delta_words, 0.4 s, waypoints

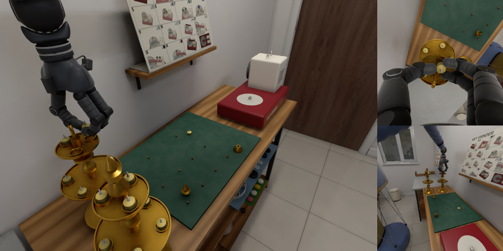R -269 287 414, -1 100 0, 95 1 -30, 9, tips 0 -18 158, 15 14 160, -15 13 160. Base. Camera 1373, -3 57 82, 100 5 0

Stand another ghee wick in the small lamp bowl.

R down 7 away 1 tipright 1 close 9t500503499i500497499m500498499 B500500500
